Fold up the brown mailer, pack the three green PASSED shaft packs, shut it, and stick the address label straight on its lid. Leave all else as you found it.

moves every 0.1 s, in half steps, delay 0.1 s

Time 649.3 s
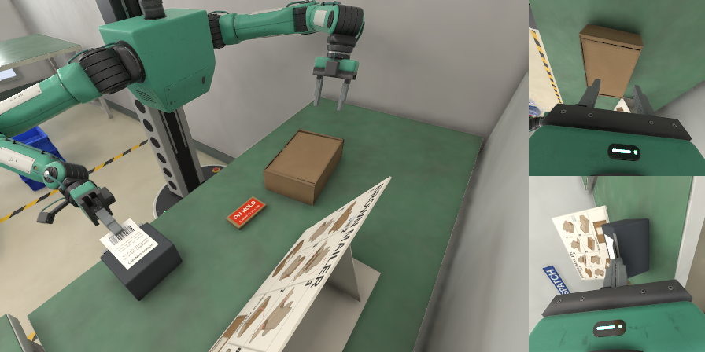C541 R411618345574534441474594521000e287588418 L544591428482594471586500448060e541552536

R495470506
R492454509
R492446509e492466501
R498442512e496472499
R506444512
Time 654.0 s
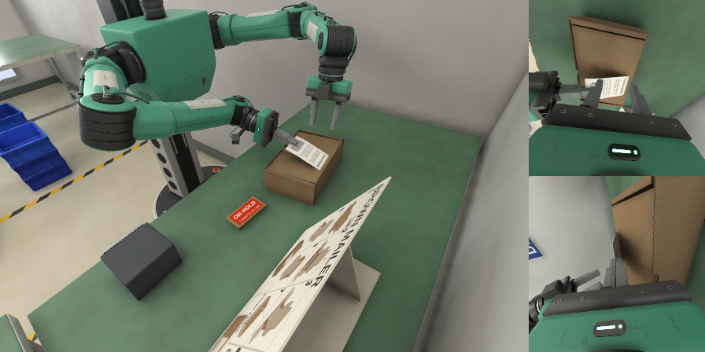C541 R518612413582531452473595516000e418561372 L537602414492599487586500448048e530551512

R488518508 L477546453517498488497
R489516507 L480544461513500490500
L486540476508500493497
L492536491505500497500
L499530502501500498497
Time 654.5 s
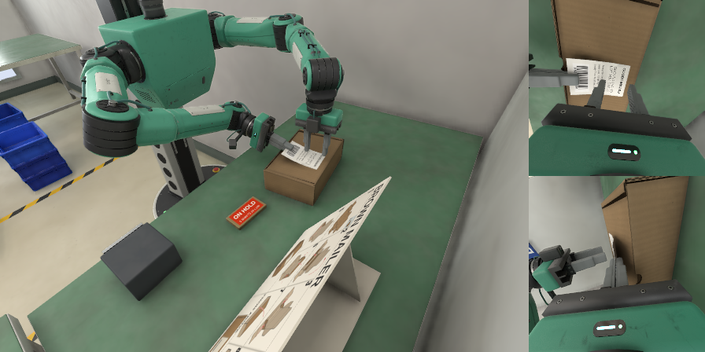C541 R516616414582531452473595516000e418564372 L532614404500600500586500449042e518556496

L499526504
L499522504500500500497
R499498502 L497518503
Re505494504 L499518502498500499497
R499494502498500499514
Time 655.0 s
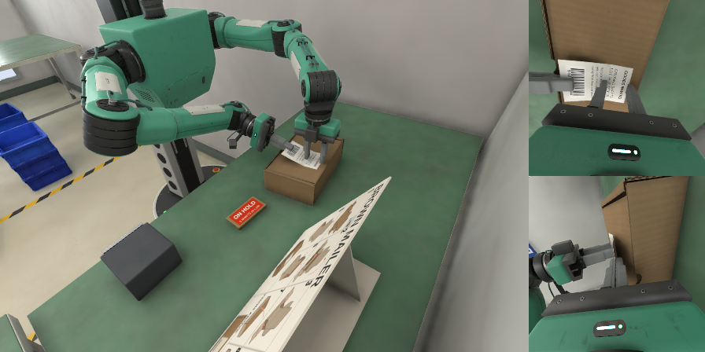C541 R516616414582531452473595516000e418564372 L532619404500600501586501449036e518559496

L502514501498500499497
hold
L499514502500500500497
hold
L497514503500500503497
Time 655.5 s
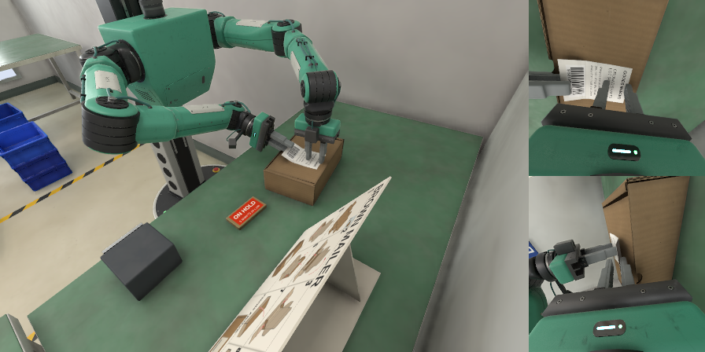C541 R516615414582531452473595515014e419562372 L533619404501600500586499449028e518559496

R499500502
R492496507 L495514503502500501497
R483494512
R473490517 L493514505502500504497
R469490519
